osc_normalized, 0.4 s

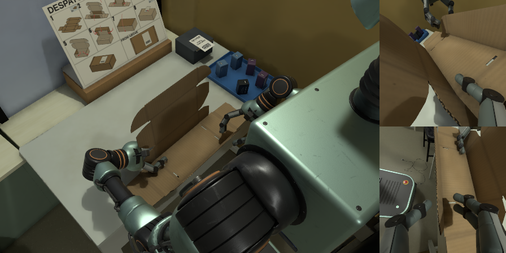R 383 -128 50, 18 62 -76, 94 13 33, 40, tips 0 -29 145, 12 28 146, -12 28 146. L 480 83 32, -2 -89 -46, -76 31 -57, 48, tips 0 32 144, 12 -33 146, -12 -33 146. Base. Camera -22 375 926, 47 -38 -80, -60 -80 3

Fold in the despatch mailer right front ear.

[0.013, 0.000, -0.008, 0.000, 0.000, 0.000, 0.36, 0.000, 0.000, 0.000, 0.000, 0.000, 0.000, 0.000, 0.000, 0.000, 0.000, 0.000, 0.000, 0.000, 0.000, 0.000, -0.16, 0.000, 0.000, 0.000, 0.000, 0.002, 0.006, 0.000, 0.000, 0.000, 0.000, 0.000, 0.000]
